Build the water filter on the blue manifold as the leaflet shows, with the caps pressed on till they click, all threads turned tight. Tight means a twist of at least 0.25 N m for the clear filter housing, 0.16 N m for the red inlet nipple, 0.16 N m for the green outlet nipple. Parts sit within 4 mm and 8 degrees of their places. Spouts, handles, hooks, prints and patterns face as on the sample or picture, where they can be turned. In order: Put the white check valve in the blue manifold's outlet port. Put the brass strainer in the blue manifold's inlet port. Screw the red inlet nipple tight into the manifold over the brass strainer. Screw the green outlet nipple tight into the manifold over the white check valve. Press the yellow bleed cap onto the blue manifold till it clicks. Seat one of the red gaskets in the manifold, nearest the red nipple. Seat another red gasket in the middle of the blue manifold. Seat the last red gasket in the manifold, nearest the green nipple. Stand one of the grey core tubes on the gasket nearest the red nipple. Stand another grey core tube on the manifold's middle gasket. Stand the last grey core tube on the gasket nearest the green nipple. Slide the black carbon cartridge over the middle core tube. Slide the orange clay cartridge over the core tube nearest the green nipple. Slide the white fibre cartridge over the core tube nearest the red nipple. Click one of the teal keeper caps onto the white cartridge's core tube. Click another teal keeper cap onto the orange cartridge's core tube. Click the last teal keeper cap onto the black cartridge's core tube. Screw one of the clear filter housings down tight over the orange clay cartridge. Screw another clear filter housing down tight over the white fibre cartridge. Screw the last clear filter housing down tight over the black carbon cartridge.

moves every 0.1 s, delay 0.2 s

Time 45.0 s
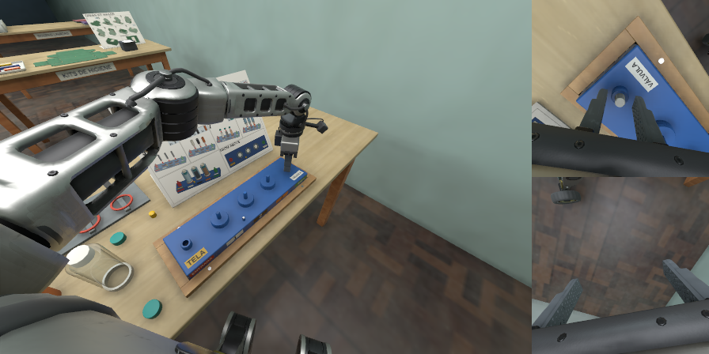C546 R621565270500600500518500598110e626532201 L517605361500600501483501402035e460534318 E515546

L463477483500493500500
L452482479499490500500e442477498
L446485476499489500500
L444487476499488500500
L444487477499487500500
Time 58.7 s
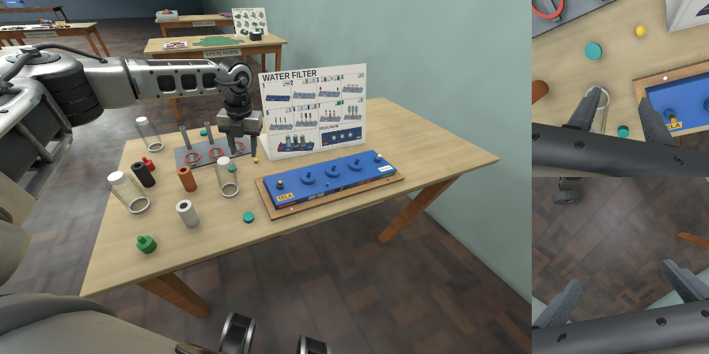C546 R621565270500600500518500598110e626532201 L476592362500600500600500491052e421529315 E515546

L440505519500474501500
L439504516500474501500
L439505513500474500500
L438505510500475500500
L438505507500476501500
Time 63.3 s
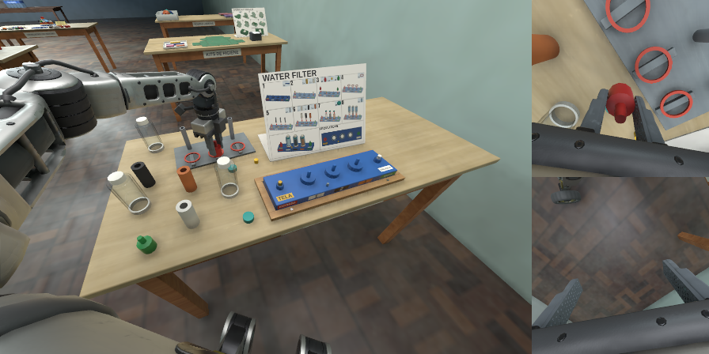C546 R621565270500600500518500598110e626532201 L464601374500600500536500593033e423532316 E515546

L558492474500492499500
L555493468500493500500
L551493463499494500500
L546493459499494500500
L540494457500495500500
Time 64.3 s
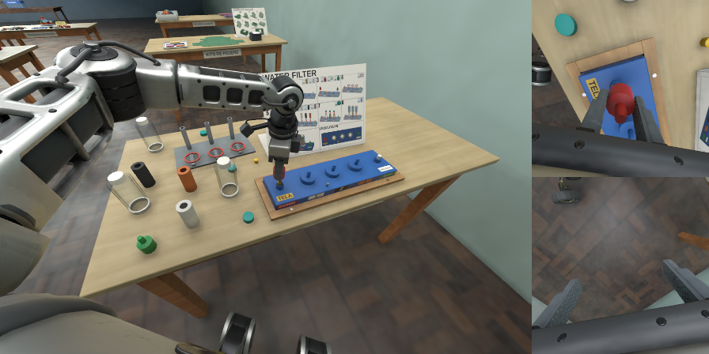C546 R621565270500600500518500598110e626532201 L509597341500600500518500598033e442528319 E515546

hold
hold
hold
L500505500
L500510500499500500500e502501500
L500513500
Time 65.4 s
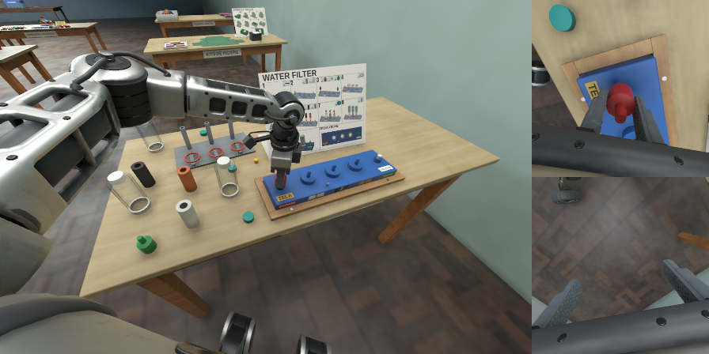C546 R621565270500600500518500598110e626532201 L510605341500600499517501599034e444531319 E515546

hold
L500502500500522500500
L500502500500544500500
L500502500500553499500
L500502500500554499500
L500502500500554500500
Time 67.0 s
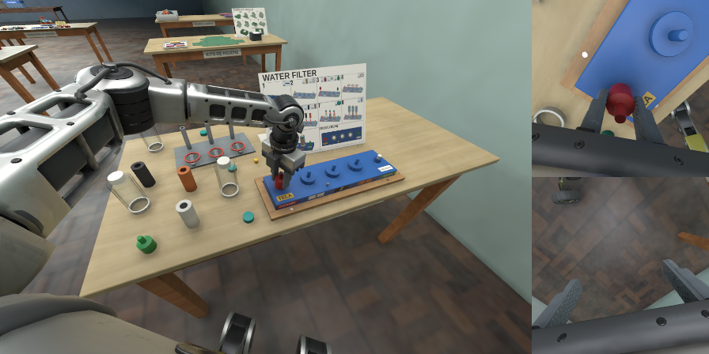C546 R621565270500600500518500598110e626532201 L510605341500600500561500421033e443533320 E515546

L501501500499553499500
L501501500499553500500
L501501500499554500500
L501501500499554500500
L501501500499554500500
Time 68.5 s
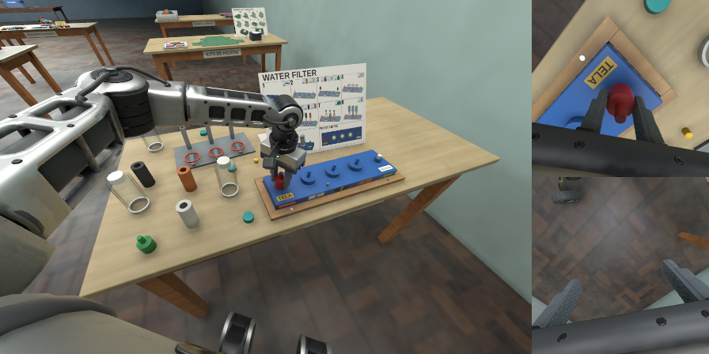C546 R621565270500600500518500598110e626532201 L510605341500600500435501576033e442535319 E515546

L500500500500502500500
hold
hold
L500500500500500500512
hold
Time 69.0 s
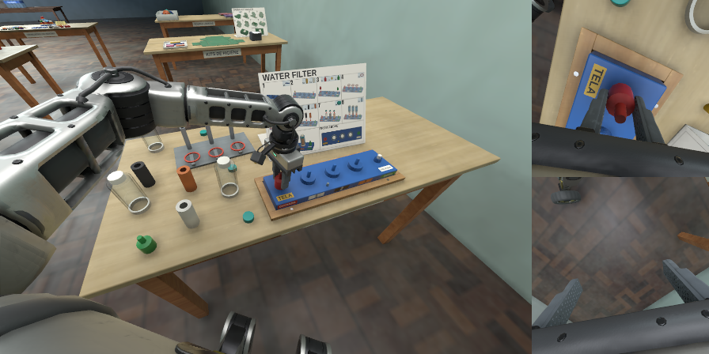C546 R621565270500600500518500598110e626532201 L510605341500600500450501587033e442535319 E515546

hold
hold
L500500500500496500500
L500500500500477500500
L500500500500456501500
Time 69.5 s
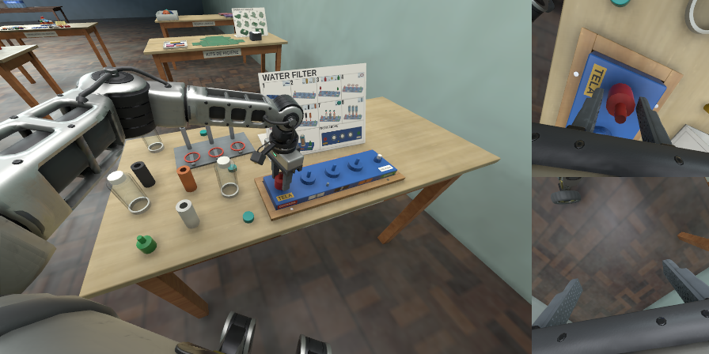C546 R621565270500600500518500598110e626532201 L510605341500600500448501586045e442535319 E515546

L500500500500447501500e501495500
L500500500500445500500
L500500500500445500500
L499500500500445500500
L500500500500444500500
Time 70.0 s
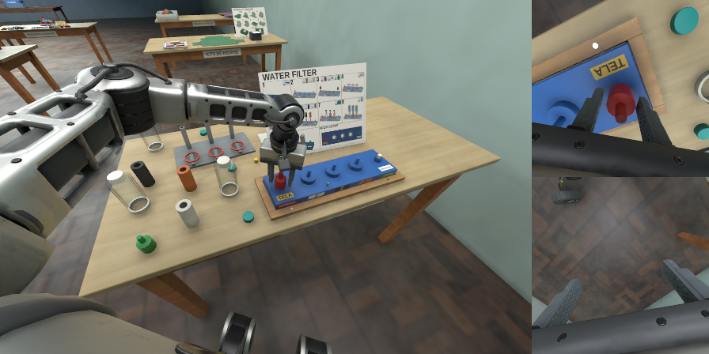C546 R621565270500600500518500598110e626532201 L510605341500600500400500509045e443534320 E515546

L500500500500444500500
L500500500500445500500
L500500500500445500500
L500500500500445500500
L500501500500445500500
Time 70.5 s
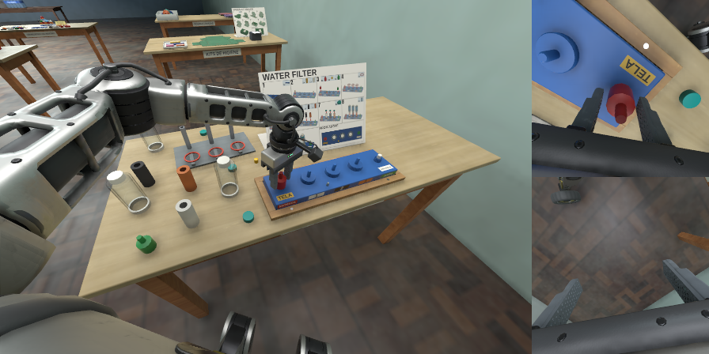C546 R621565270500600500518500598110e626532201 L510605341500600500442500419045e443534319 E515546

L500500500500445500500e500497500
L500500500500445500500
L500500500500445500500
L500501500500444500500
L500500500500444500500
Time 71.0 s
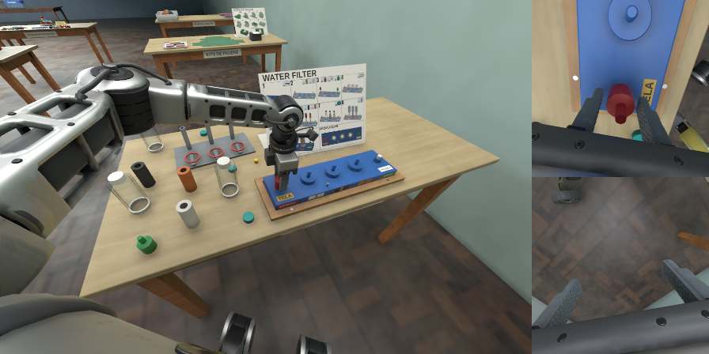C546 R621565270500600500518500598110e626532201 L510605341500600500540499408045e443534320 E515546

L500499500500445500500e501496501
L500500500500445501500
L500500500500445501500
L500500500500445500500
L500500500500445500500
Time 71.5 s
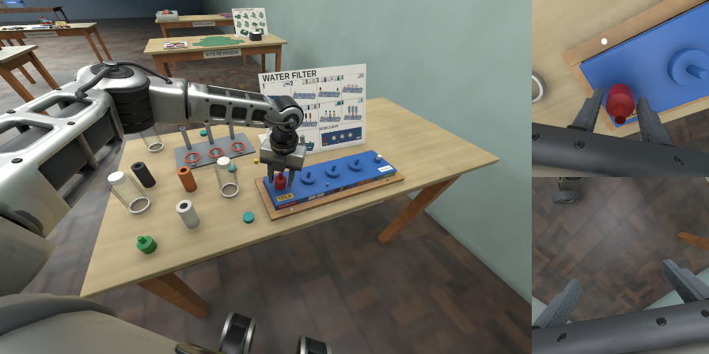C546 R621565270500600500518500598110e626532201 L510606341500600500598500478045e443533320 E515546

L500500500500445500500
L500500500500445500500
Re500500501 L500500500500444500500e501495500
L500500500500444500500
L500499500500445500500
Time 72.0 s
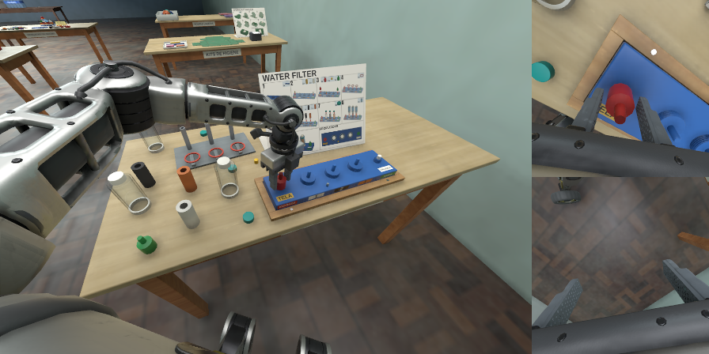C546 R621565270500600500518500598110e626532201 L510606341500600500560500580045e443532319 E515546

L500500500500449500500
L500500500500468500500
L500500500499488500500
L500500500
hold
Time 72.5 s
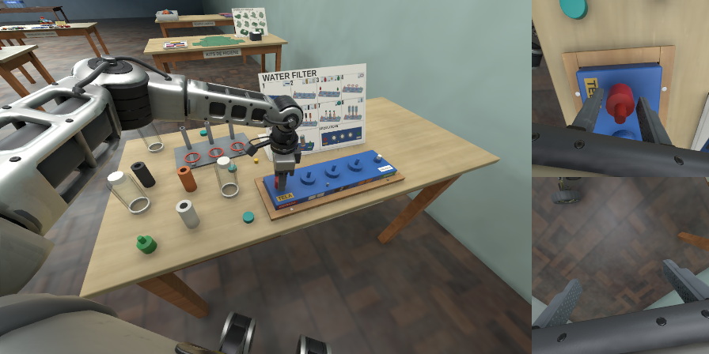C546 R621565270500600500518500598110e626532201 L510605341500600499494501600045e443532320 E515546

L500500499500501500480
hold
L500500500
hold
L500500500500504500500
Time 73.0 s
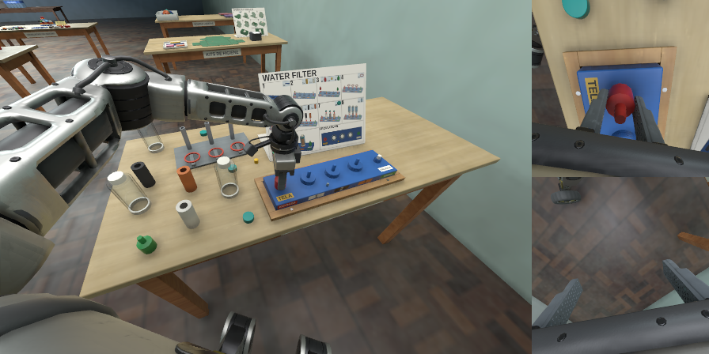C546 R621565270500600500518500598110e626532201 L510605341500600499495501600033e443532319 E515546

L500500500500522500500
L500500500501541500490
L500500500501550500500
L500500500500552500500
L500500500500552500500
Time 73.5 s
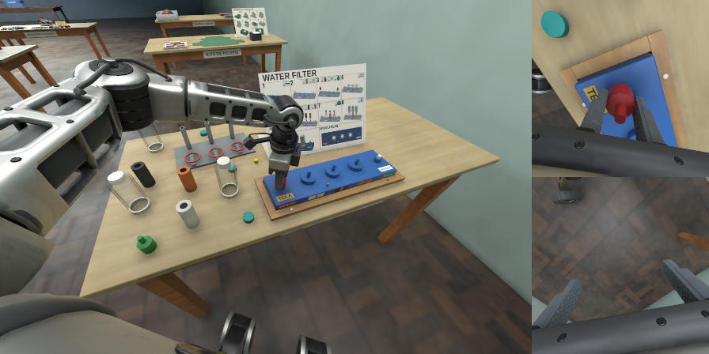C546 R621565270500600500518500598110e626532201 L510605341500600499544501590033e443532319 E515546

L500500500500552499500
L500500500500553499500
L500500500500553499500e500499501
L500500500500552499500
L500500500500552499500
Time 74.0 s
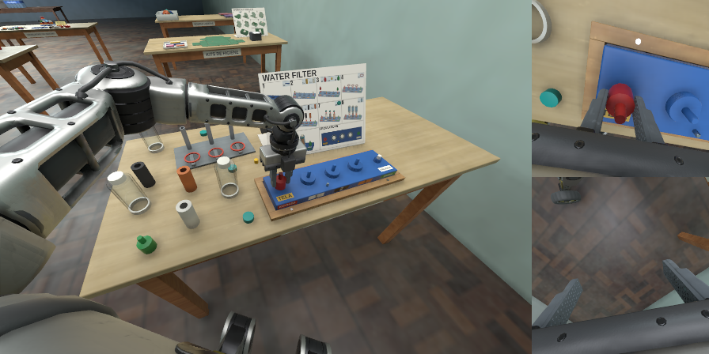C546 R621565270500600500518500598110e626532201 L510606341499600499599501513033e443533320 E515546

L500500500500552499500
L500500500500552499500
L500500500499553499500
L500500500499553499500
L500500500499552499500
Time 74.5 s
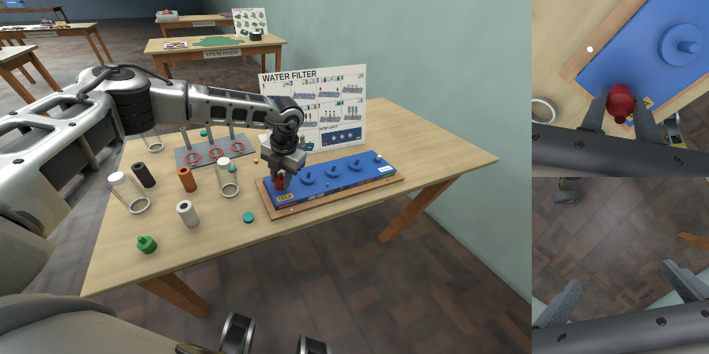C546 R621566270500600500518500598110e626532201 L510606341499600500566501425033e443534320 E515546

L500500500499552499500
L500500500499552499500
L500500500499552500500
L500500500499553500500
L500500500499553500500e500498500
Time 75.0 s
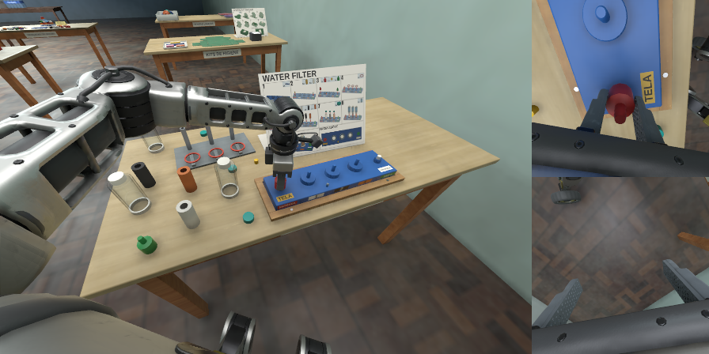C546 R621566270500600500518500598110e626532201 L510606341500600501474501403033e443535319 E515546

L500500500499552500500
L500500500499552500500
L500500500499552500500
L500500500499552501500
L500500500499553501500
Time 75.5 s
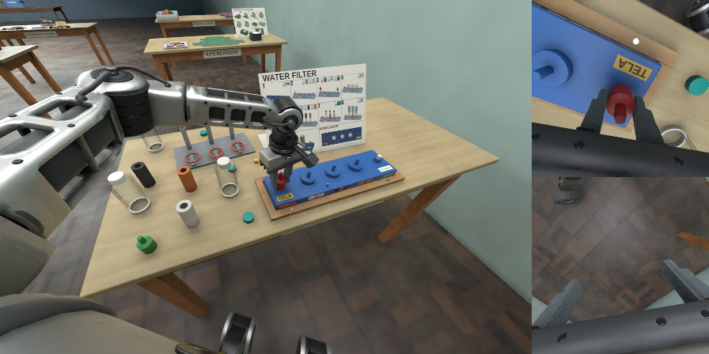C546 R621565270500600500518500598110e626532201 L510606341501600500405501468033e442535319 E515546

L500500500499553501500
L500500500500552501500
L500500500500552500500
L500500500500553500500
L500500500500549500500
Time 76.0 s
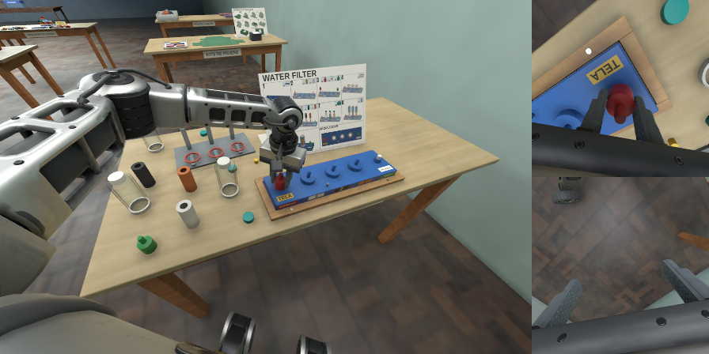C546 R621565270500600500518500598110e626532201 L510606341501600499421501561033e442536319 E515546

L500500500500531500500
hold
hold
hold
L500500500500500500512
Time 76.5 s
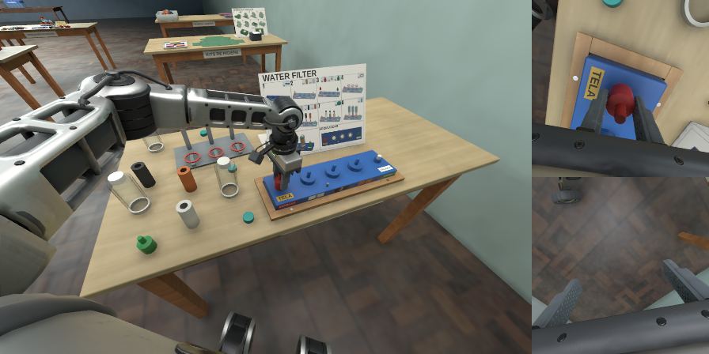C546 R621565270500600500518500598110e626532201 L510606341500600499457501590033e442536319 E515546

hold
hold
hold
L500500500500488500500e500496500
L500500500500467500500
L500500500500453501500
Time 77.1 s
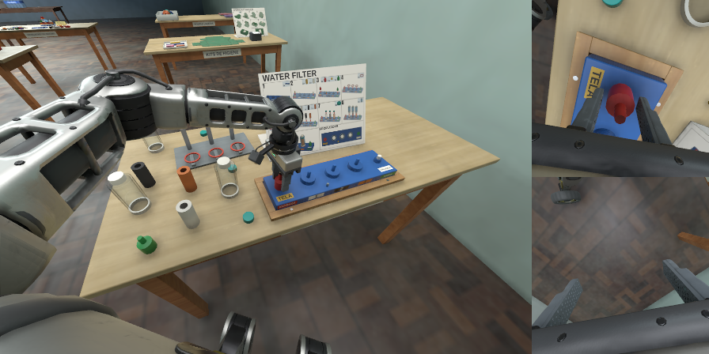C546 R621565270500600500518500598110e626532201 L510606341500600499451501587045e443536319 E515546

L500500500500449501500
L500500500500448500500
L500500500500448500500
L500500500500448500500
L500500500500447500500
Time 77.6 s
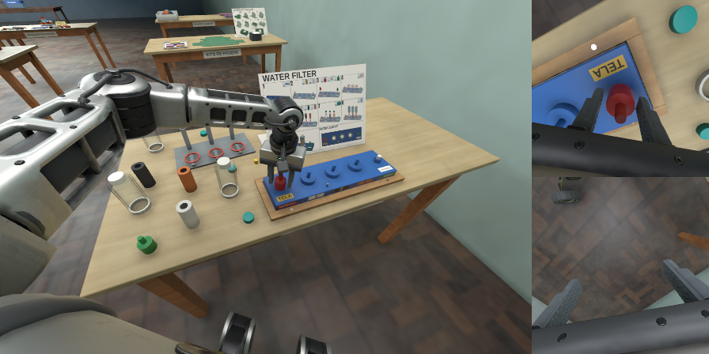C546 R621566270500600500518500598110e626532201 L510606341500600499401500513045e443536319 E515546

L500500500500447500500e502496501
L500500500500448500500
L500499500500448500500
L500499500500448500500
L500500500500448501500
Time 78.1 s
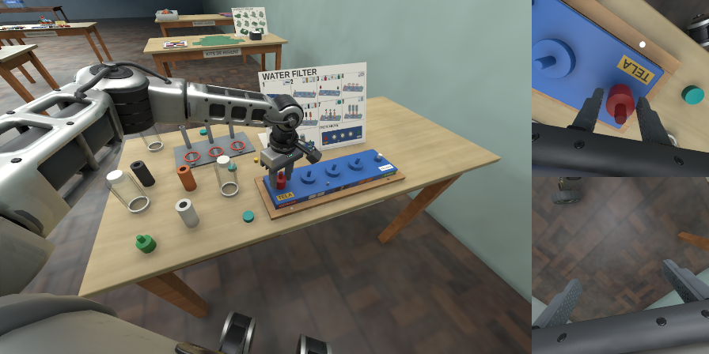C546 R621564270500600500518500598110e626532201 L510605341500600499435500424045e443534319 E515546

L500500500500448501500
L500500500500447500500
L500500500500447500500
L500500500500448500500
L500500500500448500500
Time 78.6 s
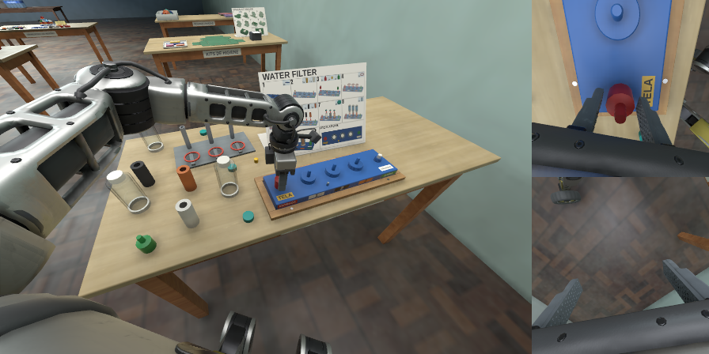C546 R621564270500600500518500598110e626532201 L510605341500600499527499404045e443534320 E515546

L500500500500448500500
L500500500500448500500e502496501
L500500500500448501500
L500500500500448501500
L500501500500448500500
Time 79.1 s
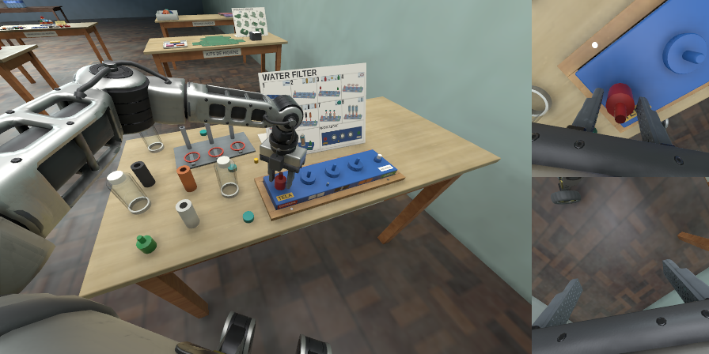C546 R621565270500600500518500598110e626532201 L510606341500600499591499459045e443534319 E515546

L500500500500447500500
L500500500500447500500
L500500500500448500500
L500500500500448500500
L500500500500448501500
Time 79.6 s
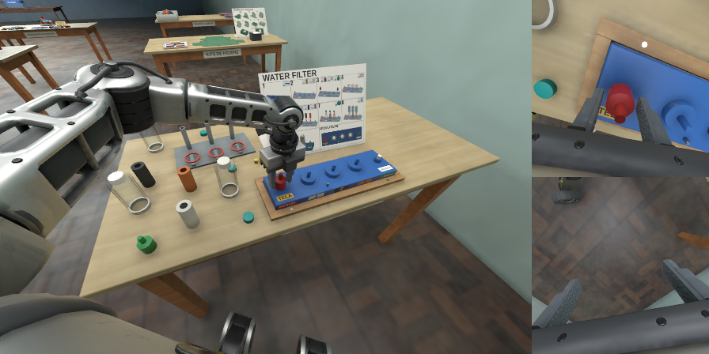C546 R621565270500600500518500598110e626532201 L510606341500600500579500562045e443533320 E515546

L500500500500448501500e503496500
L500500500500448500500
L500500500500459500500
L500500500500480500500
L500500500
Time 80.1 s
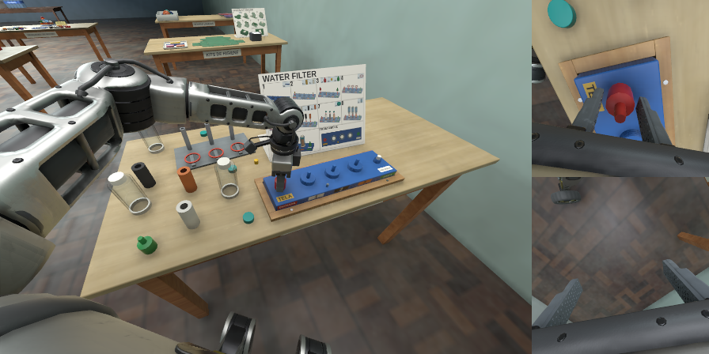C546 R621566270500600500518500598110e626532201 L510606341500600500504500600045e444533320 E515546

hold
hold
L500500500499500500481
hold
L500500500500500500500
hold
